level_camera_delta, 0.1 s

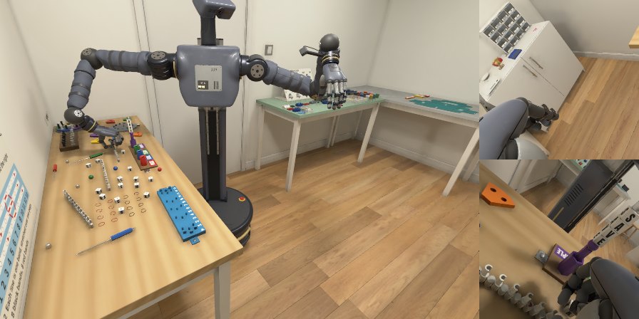R -605 503 1050, 7 100 5, 83 -9 55, 5, tips 17 32 106, 18 61 108, 6 44 75, -10 40 66, -21 39 60. L 332 210 889, 0 100 0, -5 0 100, 96, tips 15 12 123, 21 -106 124, 4 -106 125, -13 -107 122, -28 -104 102. Base. Camera 530, 1 47 89, 100 -3 0

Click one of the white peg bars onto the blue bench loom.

R499504500500500500501t500499500i500499499m500500500r500500500l500500500 L500500500 B500500500
